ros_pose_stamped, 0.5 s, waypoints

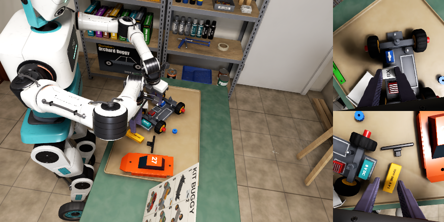R 378 -154 80, 1 1 -100, -51 -86 -1, 44. L 493 1 89, 18 20 -96, 71 -71 -1, 31. Base. Camera 334 -836 901, 17 67 -72, 98 -15 9
right_pose: {position: {x: 0.3775, y: -0.1537, z: 0.0799}, orientation: {x: -0.964, y: 0.265, z: -0.004, w: 0.006}}
right_gripper: {position: 0.0436}
left_pose: {position: {x: 0.4927, y: 0.0010, z: 0.0895}, orientation: {x: -0.916, y: -0.380, z: -0.120, w: 0.057}}
left_gripper: {position: 0.0306}
base: {forward: 0.0000, left: 0.0000, turn_left: 0.000}

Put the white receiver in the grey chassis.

right_pose: {position: {x: 0.3716, y: -0.1601, z: 0.0637}, orientation: {x: -0.937, y: 0.348, z: -0.001, w: 0.002}}
left_pose: {position: {x: 0.4945, y: -0.0059, z: 0.0644}, orientation: {x: -0.917, y: -0.377, z: -0.121, w: 0.052}}
left_gripper: {position: 0.0000}
